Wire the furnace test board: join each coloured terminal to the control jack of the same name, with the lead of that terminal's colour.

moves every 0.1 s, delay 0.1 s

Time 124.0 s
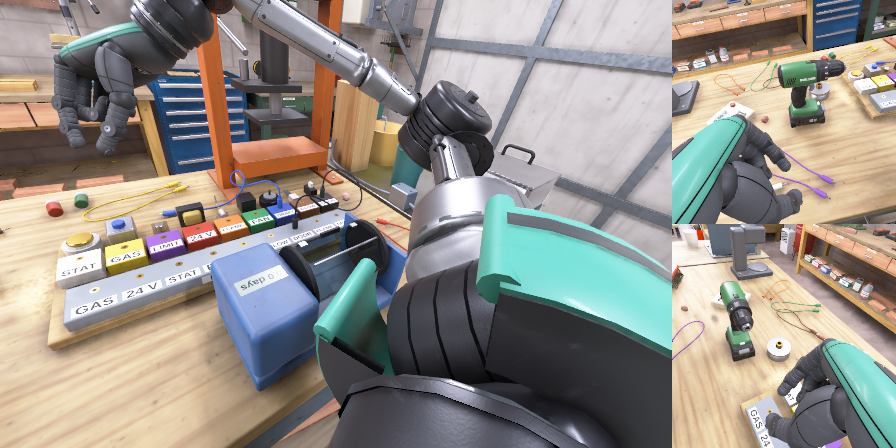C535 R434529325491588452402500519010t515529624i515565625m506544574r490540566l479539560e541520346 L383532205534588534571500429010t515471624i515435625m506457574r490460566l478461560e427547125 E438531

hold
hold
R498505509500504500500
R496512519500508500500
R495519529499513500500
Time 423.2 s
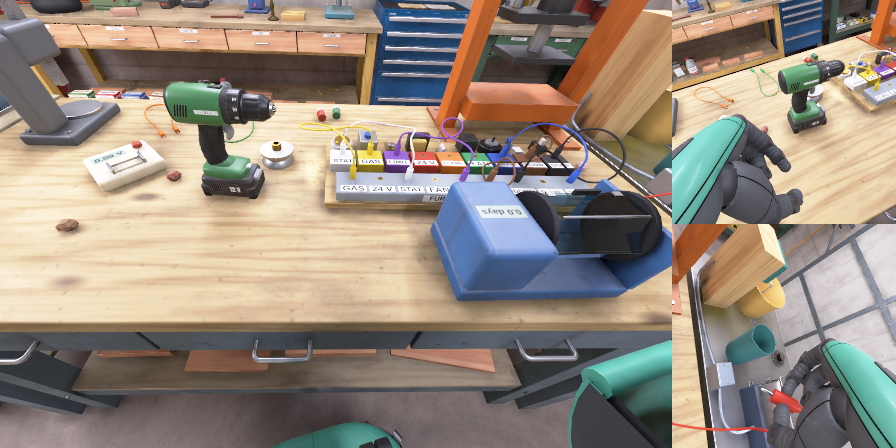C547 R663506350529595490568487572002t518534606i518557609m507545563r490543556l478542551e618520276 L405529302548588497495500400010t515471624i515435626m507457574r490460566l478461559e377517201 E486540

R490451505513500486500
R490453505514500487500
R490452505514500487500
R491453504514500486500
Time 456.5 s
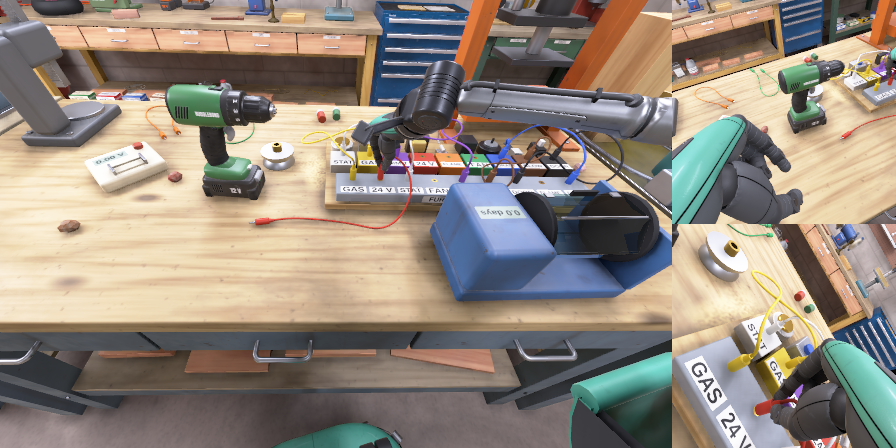C547 R528578368515597517458491590000t513539624i516556626m507544567r491540560l479540554e605525295 L405529303548588498495500400010t515471624i515435626m507457574r490460566l478461559e377518202 E486540

R502514500
R502516500m500500497r499501498l500501498
R502519500
R502521500
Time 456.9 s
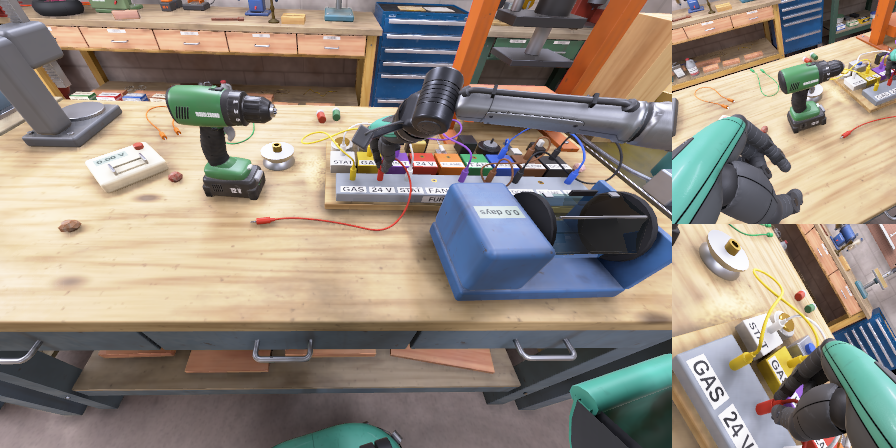C547 R528579369514597518458490590000t512539624i516556626m507544564r490540557l479541552e605526296 L405529303548588498495500400010t515471624i515435626m507457574r490460566l478461559e377518202 E486540

R502523500m500501499r500502499l500501499
R503524500t504511497i502487496
R503523500t504509498i502489497m500500501r500502500l500500501
R502517501
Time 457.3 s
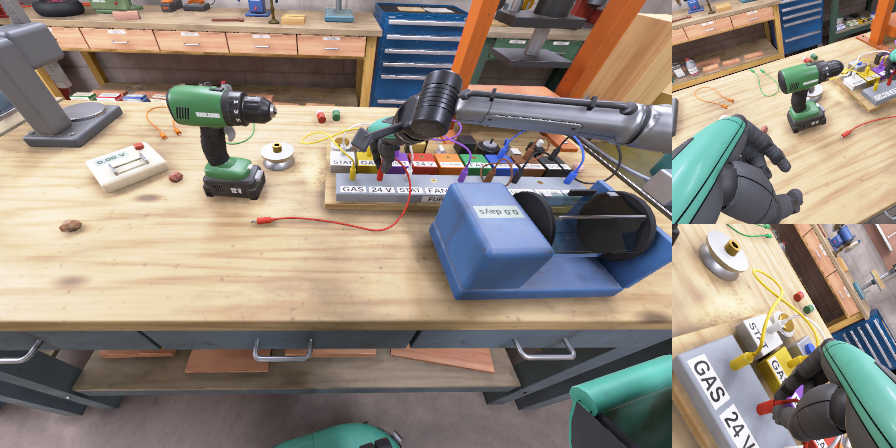C547 R528579369514597519458489590000t511540624i516556626m507545563r490542556l478542551e605526296 L405529303548588498495500400010t515471624i515435626m507457574r490460566l478461559e377518203 E486540

R501511501m500499502r500500502
R501505502e499497501
R501500501e498495501
R500499500t504512497i502488496
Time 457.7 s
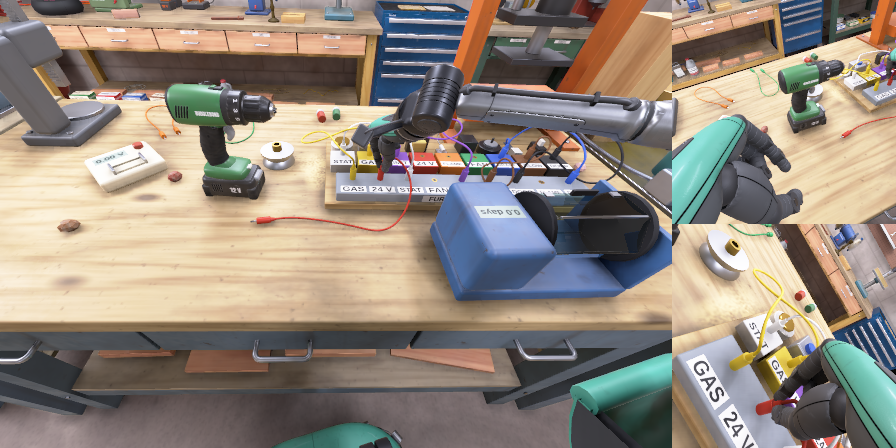C547 R528578368515597517458491590000t513539625i516555626m507544565r490542558l478541552e605524295 L405529302548588497495500400010t515471624i515435626m507457574r490460566l478461559e377518201 E486540

R500500500499500500500t503513496i502486495m500501499r500500499
hold
Rm500501498r500501498l500500499
hold
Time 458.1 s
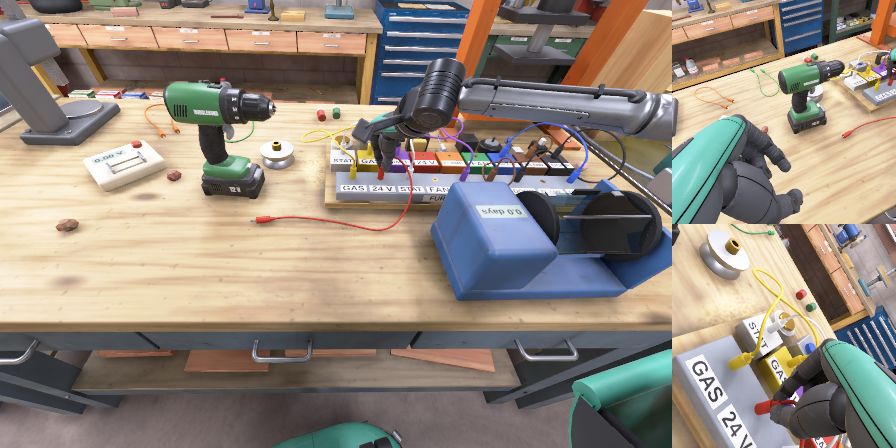C547 R528578368515598515458492591000t513539625i516555626m507545564r490543557l478541552e605524295 L405529302548588497495500400010t515471624i515435626m507457574r490460566l478461559e377517201 E486540

Rt503508497i502492497m500499502r500500501l500499501
Rt502498499i500503499m500500504r500500504l501499504
Rt502491499i499509499m500500506r500499505l501498507
Rt501490500i498509499m499499508
Rt501492500i499507500r500499502l500499504
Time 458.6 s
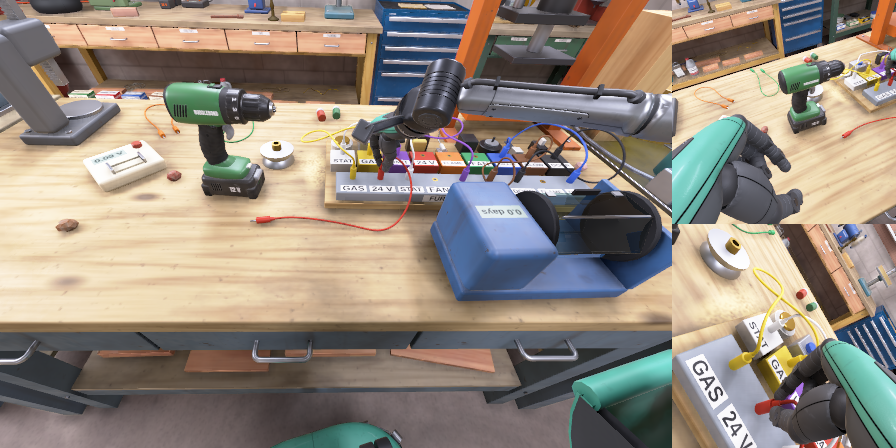C547 R528578368515598515458492591004t515533624i516561625m507545569r490542561l479539557e605524294 L405529302548588497495500400010t515471624i515435626m507457574r490460566l478461559e377517201 E486540

Rt500497500r500500502
Ri500501500m500500501
Rm500500501r500500502
hold
R499497500
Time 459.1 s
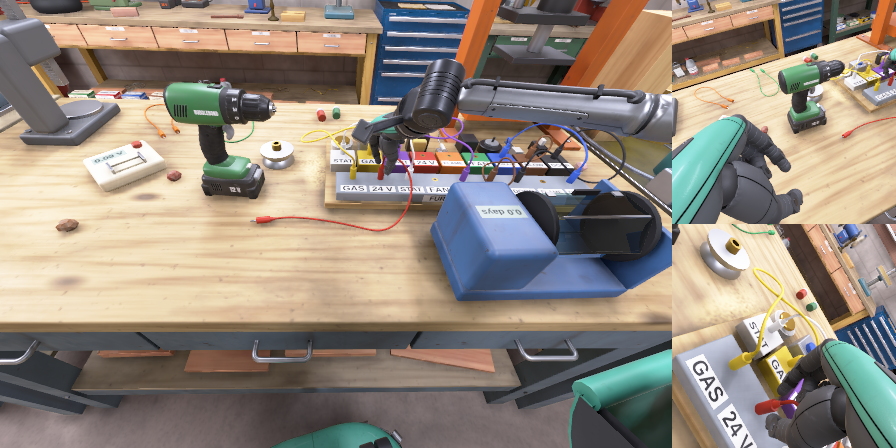C547 R528578368515598515458492591011t515528624i515565625m506544574r490541564l478539560e605524294 L405529302548588497495500400010t515471624i515435626m507457574r490460566l478461559e377518201 E486540

R496490498r500499501
R491481496
R487473494499500501500r500499501
R486467493498501503500
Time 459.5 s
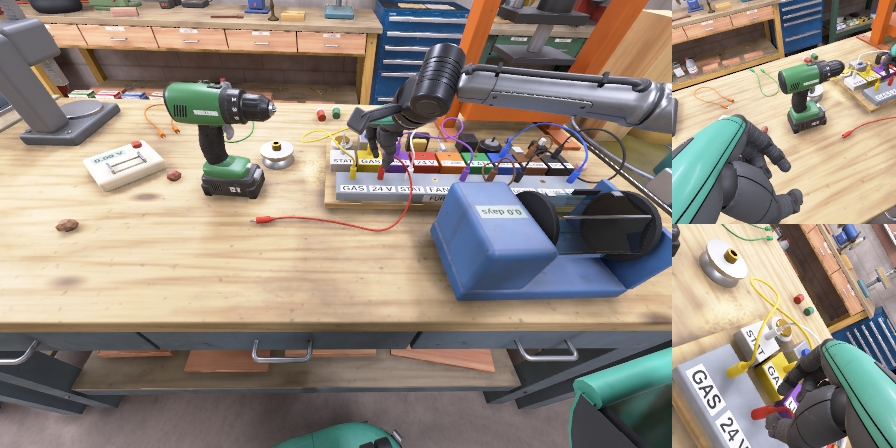C547 R524571366514598515459492591011t515528624i515565625m506544575r490540566l478539560e603522295 L405529302548588497495500400010t515471624i515435626m507457574r490460566l478461559e377518201 E486540

R484461493496502508500
R480458492494503512500e493486502
R470466488492504515500e490487505
R461479483492505516500e487492508
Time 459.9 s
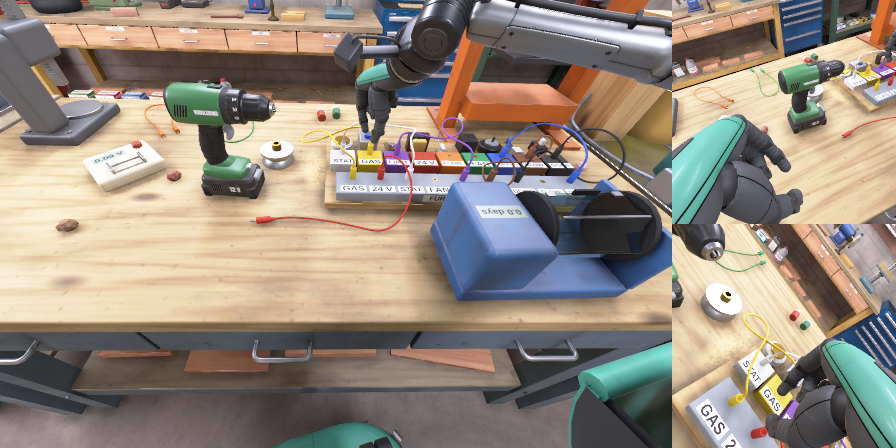C547 R517556363502600508463493593011t515528624i515565625m506544575r490540566l478539560e601518296 L405529302548588497495500400010t515471624i515435626m507457574r490460566l478461559e377518201 E486540

R455491480492505517500e487497509
R453500480492504517500e484500511
R456509481493504517500
R461518483494505517500
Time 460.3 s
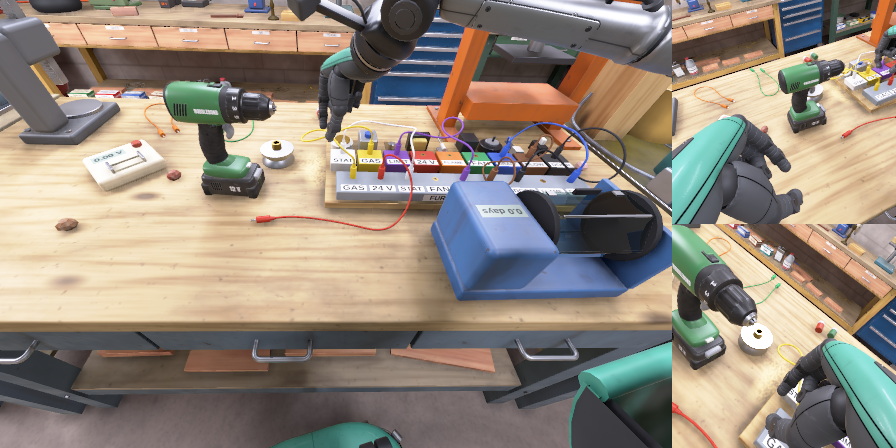C547 R494554353474597496472496596011t515528624i515565625m506544575r490540566l478539560e594516301 L405528302548588497495500400010t515471624i515435626m507457574r490460566l478461559e377517201 E486540

R470531485494505518500
R478541489494505518500
R485549493494505517500e504527501
R490550495495505515500e506527499
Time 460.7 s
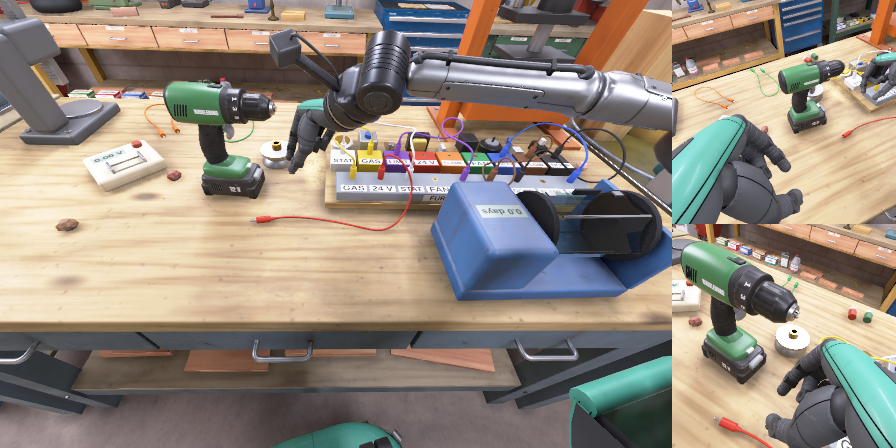C547 R483567348453588491479499598011t515528624i515565625m506544575r490540566l478539560e593523303 L405529302548588497495500400010t515471624i515435626m507457574r490460566l478461559e377517201 E486540

R494540496497504512500e503524499
R496529496498502509500
R498514498
hold
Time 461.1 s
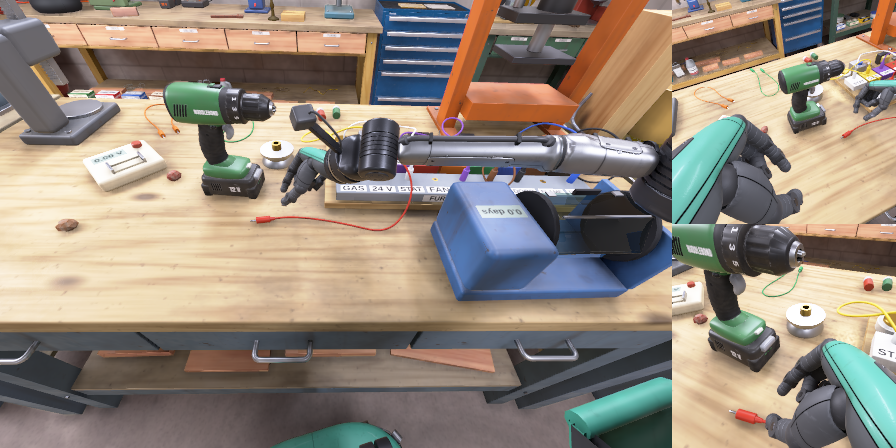C547 R480583346439578489483500599011t515528624i515565625m506544575r490540566l478539560e595534302 L405529302548588497495500400010t515471624i515435626m507457574r490460566l478461559e377518201 E486540

hold
R500500500
R499501500
R491507498501500500500
R483514496502499501500
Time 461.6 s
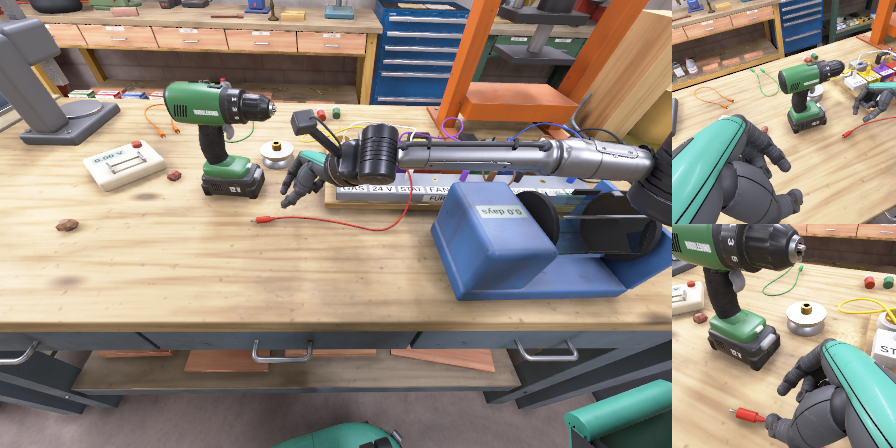C547 R478584346439579490483499599011t515528624i515565625m506544575r490540566l478539560e593535303 L405529302548588497495500400010t515471624i515435626m507457574r490460566l478461559e377518201 E486540

R478520495502499501500
R478522495502499500500
R486519496
R494515498e492506503
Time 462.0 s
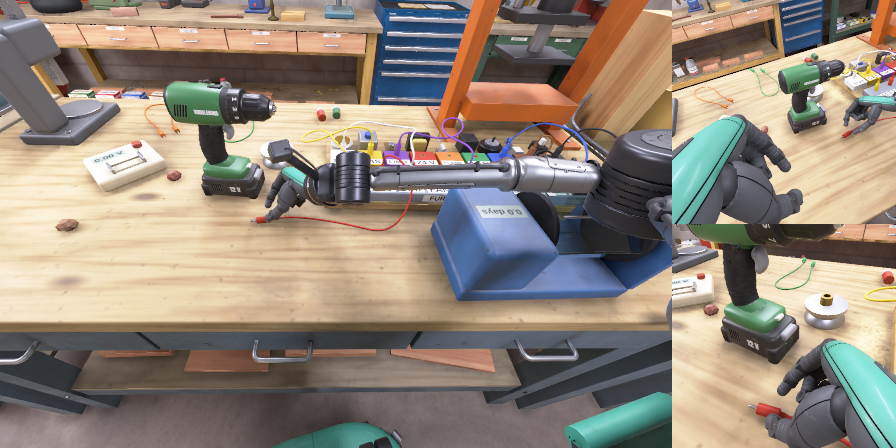C547 R470592344439579491482497598011t515528624i515565625m506544575r490540566l478539560e587542306 L405529302548588497495500400010t515471624i515435626m507457574r490460566l478461559e378517201 E486540

R499511499
R500507499
R501505500
R500504500
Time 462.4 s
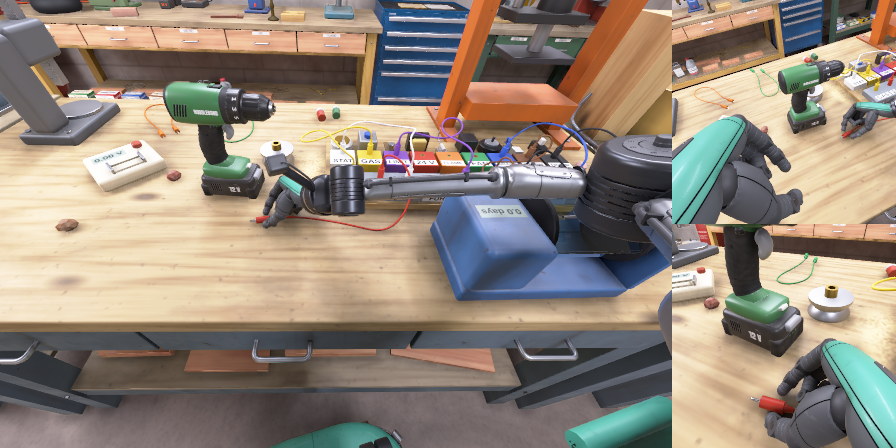C547 R469595344438578491482497598010t517529624i515565625m506544575r490540566l478539560e586542307 L405528302548588498495500400010t515471624i515435626m507457574r490460566l478461559e377517201 E486540

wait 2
R499505500t497499501
R500505500t497501500i500498500
Rt497503500i500496500
Rt497503500i500496500
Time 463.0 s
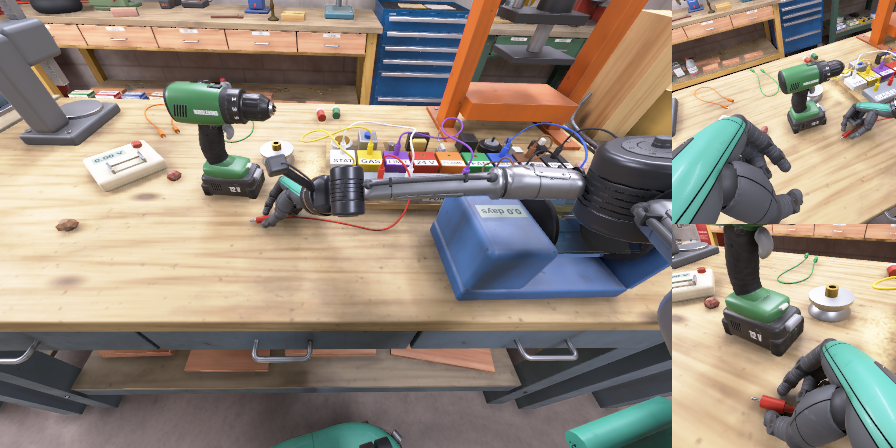C547 R469595344438578491482497598009t518530624i515564625m506544575r490540566l478539560e586543307 L405528302548588498495500400010t515471624i515435626m507457574r490460566l478461559e377518201 E486540

Rt497504500i500495500
Rt497504500i500495500
Rt497505500i500494500
Rt497505500i501493500
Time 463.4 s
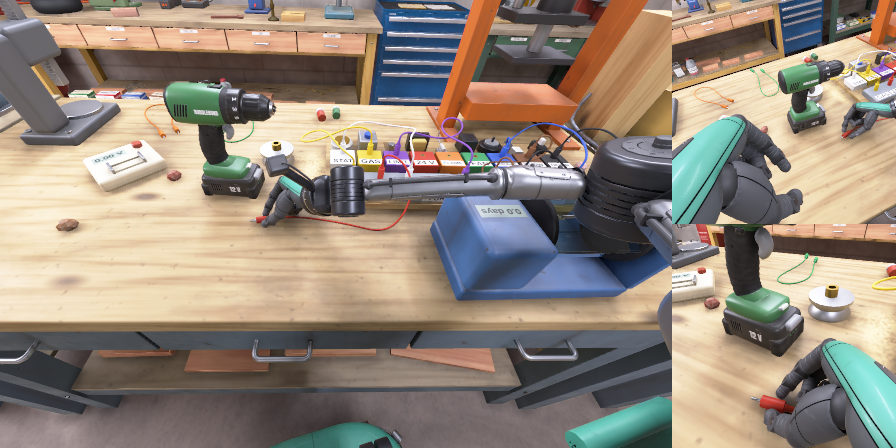C547 R469595344438578491482496598004t518533625i516561626m506544575r490540566l478539560e586543307 L405529302548588497495500400010t515471624i515435626m507457574r490460566l478461559e377518201 E486540

Rt497506499i501492499
Rt498504498i501494498
Rt498508497i501491496m500500498r500500499l501500499
Rt498512496i502487495m500500497r500500497l501500497
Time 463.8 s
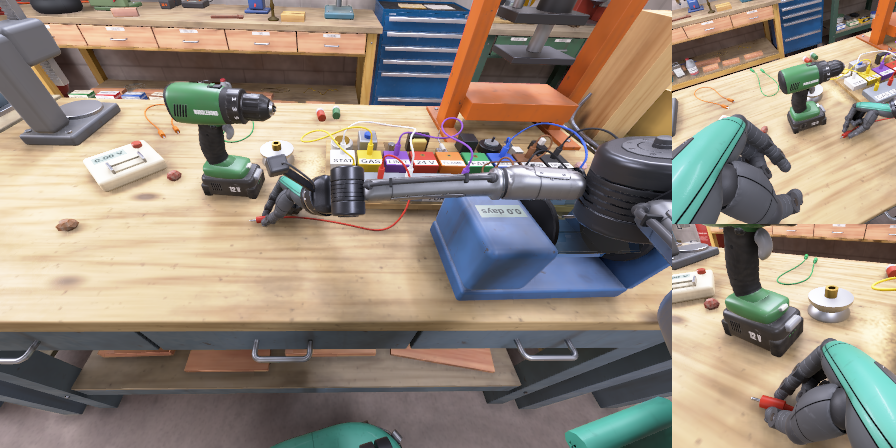C547 R469595345438578492482496598002t518534625i516558626m506544574r490540566l478539560e586543307 L405528302548588497495500400010t515471624i515435626m507457574r490460566l478461559e377518201 E486540

Rt498513496i502487495m500500497
Rm500500497r500500497l501500497
R500499500m500500497r500500497l501500497
R500493500m500500497
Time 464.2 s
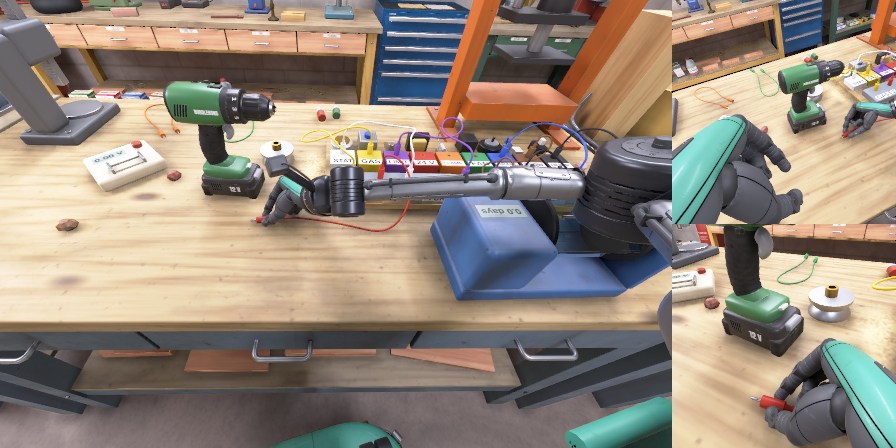C547 R469595344438578491482496598001t518535624i516557626m506544571r491540562l479539556e586543307 L405528302548588497495500400010t515471624i515435626m507457574r490460566l478461559e377518201 E486540

R500487500t499512496m500500497r500500497l500500498
R501484500t500509497i501491497m500500497l500500498
R500485500t501506498i501494498m500500497r499501498l500501499
R500487500
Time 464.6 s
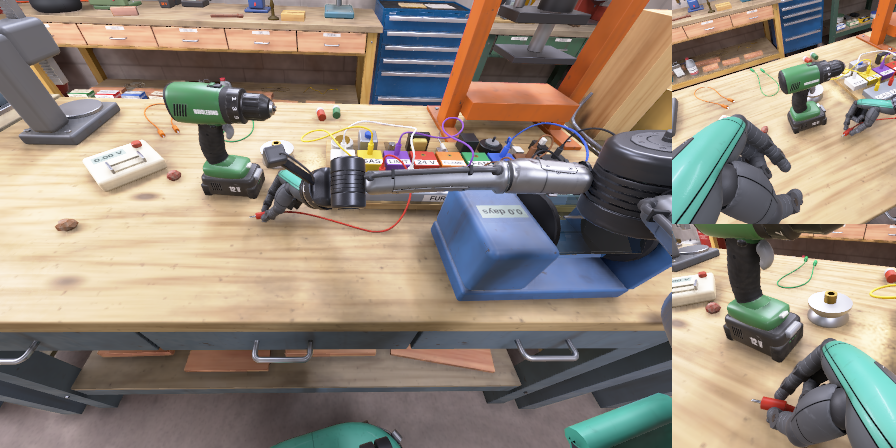C547 R470590344439578491482497598002t516534624i516557626m506544567r491540559l479539553e587540307 L405528302548588497495500400010t515471624i515435626m507457574r490460566l478461559e377517201 E486540

R500492499t501507498r499502500l500502500
R500497500m500500501
hold
hold
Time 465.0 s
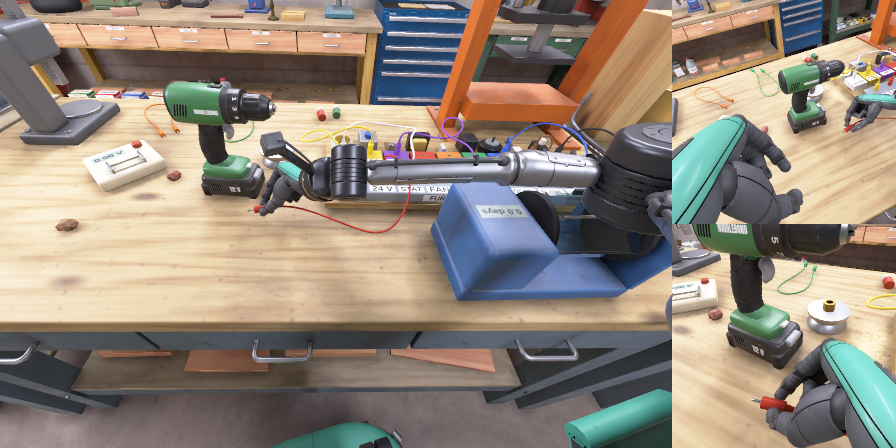C547 R469587344439579491482497598002t517534624i516557626m506544566r490542559l479541553e587539307 L405529302548588497495500400010t515471624i515435626m507457574r490460566l478461559e377517201 E486540

R503488498501499497500e502489500
R507475497502499493500e503478500
R511462495503498490500t501508498r500500501l500499501e503470499
R513454493503498487500e502467498
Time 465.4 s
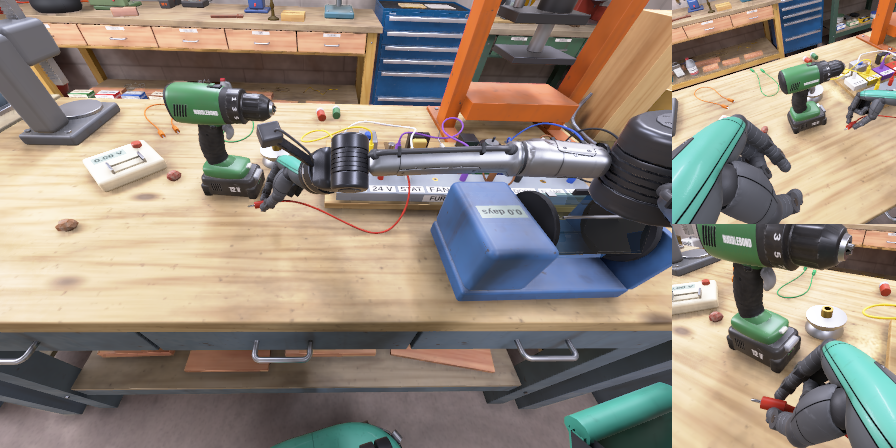C547 R471583344442581492481496598002t517534624i516558626m506544567r490542559l479541553e587535307 L405529302548588497495500400010t515471624i515435626m507457574r490460566l478461559e377517201 E486540

R514448492503498486500t502509498i501492498r500500499e500466497
R515447492503498485500t501510497i501491497m500500499l500501499e498466496
R516447493503498484500t501510497i501489497m500500498r500501498l501501498e497467495 Le500500499
R516447494504497484500t501511496i502488496m500500497r500501498e497468494
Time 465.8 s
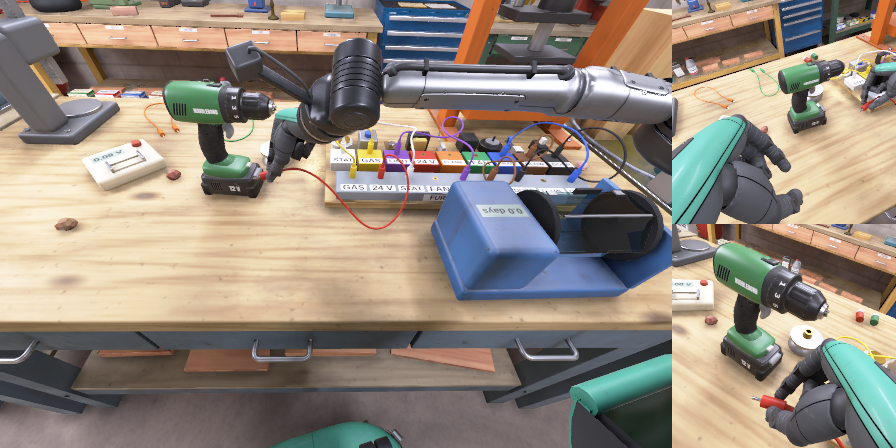C547 R479559340463593495477496597001t517535624i516558626m506544566r490542558l478541553e588517305 L405528302548588497495500400010t515471624i515435626m507457574r490460566l478461559e377517201 E486540

R520451499505497484500t501512496i502487496m500501498r500501498l500501498e497472493
R525454506505497483500m500501498e496475493
R531462516505498482500e499481493
R535471524505498482500e500486494
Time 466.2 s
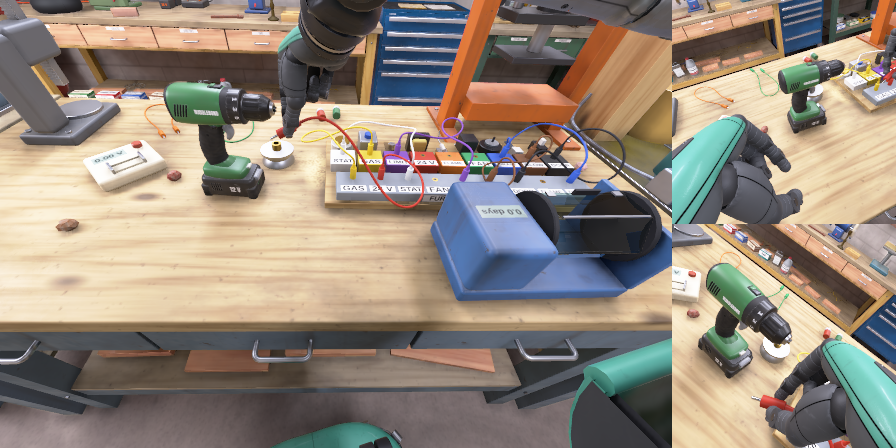C547 R488541341483599501472495596001t518535624i516557626m506545564r490543556l478542551e587508302 L405529302548588497495500400010t515471624i515435626m507457574r490460566l478461559e377517201 E486540

R537481530505498484500e504492494
R538488533506498485500
R538492535506498485500
R538492535506498485500
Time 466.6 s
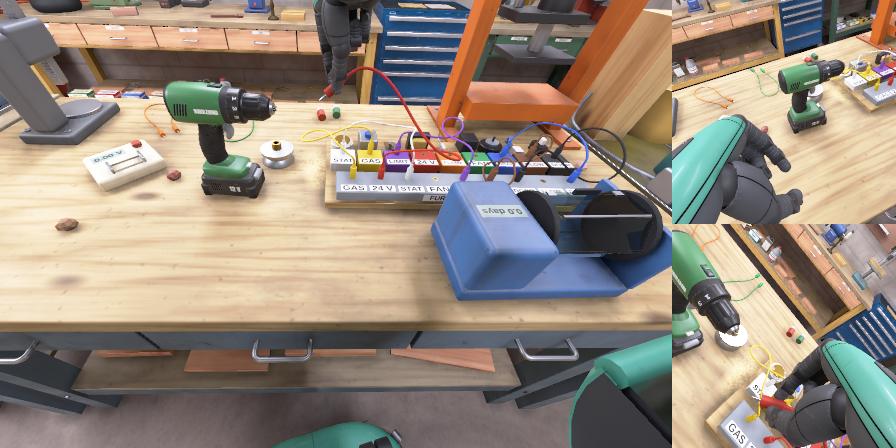C547 R504532353507599508468495595001t518535624i516557626m506545563r490543556l478542551e589504300 L405528302548588497495500400010t515471624i515435626m507457574r490460566l478461559e377517201 E486540

R538493535506498486500
R538494535506498486500e504498497
R538496535506498485500e503497497
R537498534507498485500
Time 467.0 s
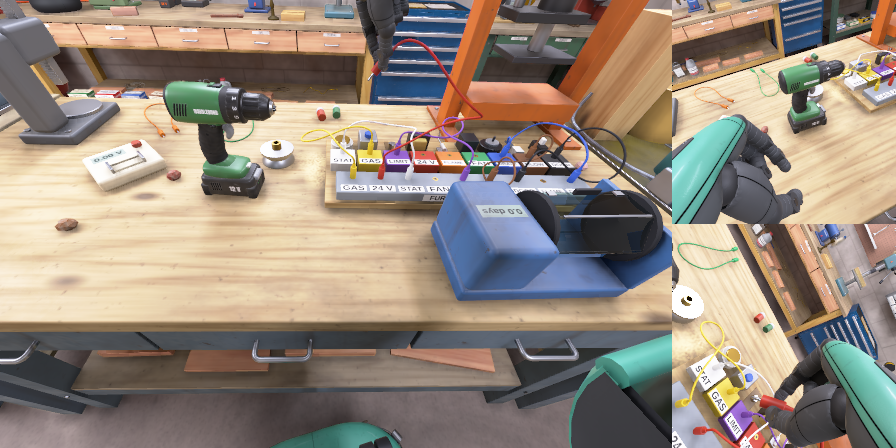C547 R521529369528595516464494593001t518535624i516557626m506545563r490543556l478542551e590505299 L405528302548588497495500400010t515471624i515435626m507457574r490460566l478461559e377517201 E486540

R536506531507498485500
R534515528508499485500
R530525522508499485500
R525533516507498485500
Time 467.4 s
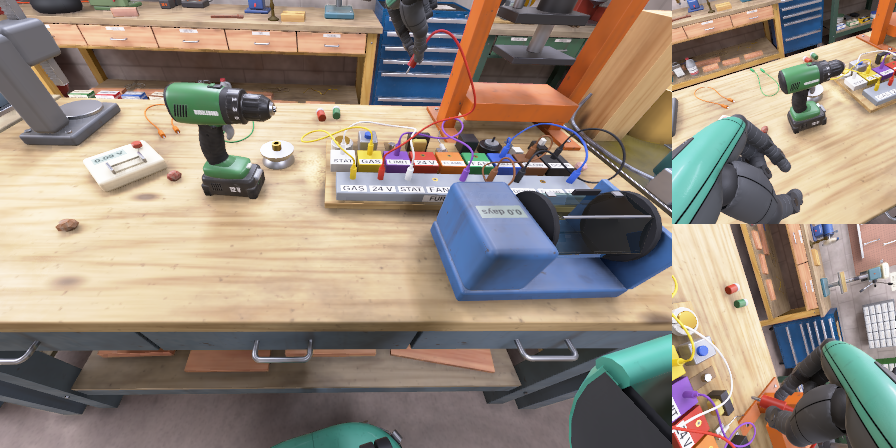C547 R540532384550582528460493592001t518535624i516557626m506545563r490543556l478542551e594508298 L405529302548588497495500400010t515471624i515435626m507457574r490460566l478461559e377517201 E486540

R521538511507498487500t500511497i502489496e509513499
R517541508507498488500t500507498i501493497e509512498
R515543505506498489500t500506499i501494498m500499502r500500501l501499501e505513501
R513543504506499489500r500499502l501499502
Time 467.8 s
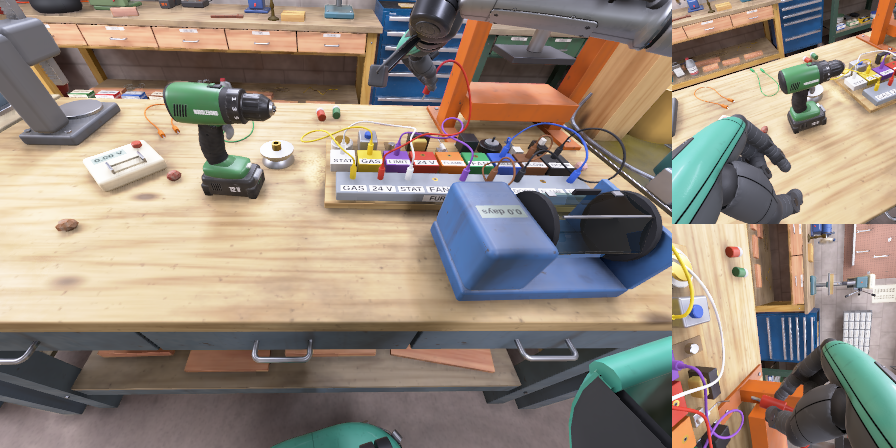C547 R549549389564568537456493590002t518535624i516558626m506545563r490543556l478542551e597514298 L405529302548588497495500400010t515471624i515435626m507457574r490460566l478461559e377517201 E486540

R512541504505499490500m500499503r500499502
R511539503504499492500
R507534502503499495500
R502528500e498507503
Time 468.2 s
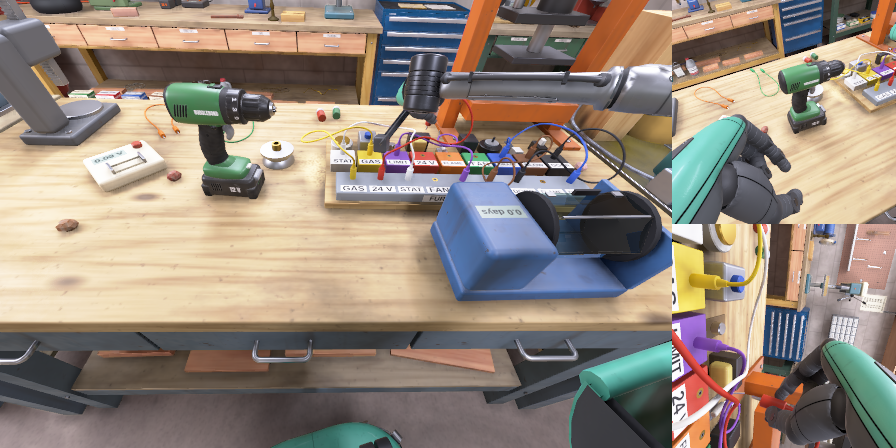C547 R554566391571556542454492588001t518535625i516558626m506544566r490542558l478541553e597520299 L405529302548588497495500400010t515471624i515435626m507457574r490460566l478461559e377517201 E486540

R500523500
R500518500
R500511499
R500504500t497506498i501492498r500500501l500499501
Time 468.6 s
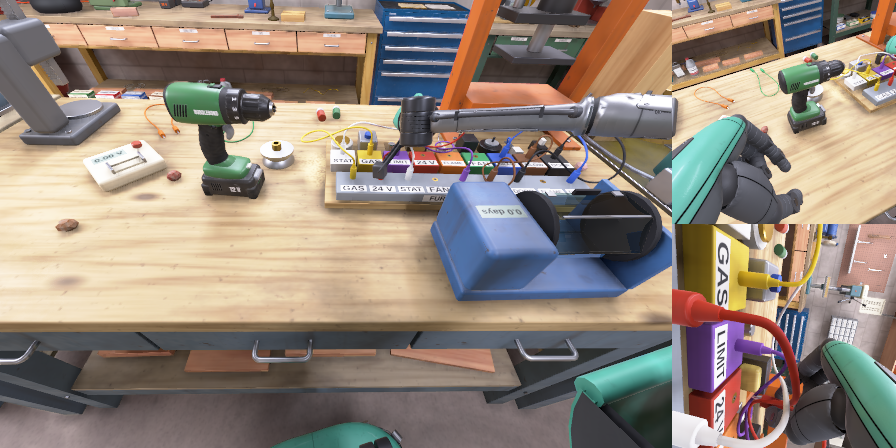C547 R554575391572555543454492588001t518535625i516558626m506544566r490542558l478541553e596522301 L405529302548588497495500400010t515471624i515435626m507457574r490460566l478461559e377517201 E486540

R500500500
hold
hold
hold
